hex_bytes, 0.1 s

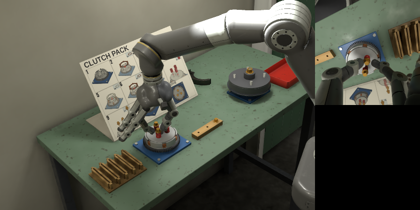R -58 800 1088, 0 100 1, -96 0 -28, 18, tips 0 -21 175, 30 123 159, 0 20 178, -30 115 165. Base. Camera 897, -4 55 84, 100 7 0

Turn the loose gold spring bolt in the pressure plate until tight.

800800800800805603E24800800800800800800800800800800800800800800800
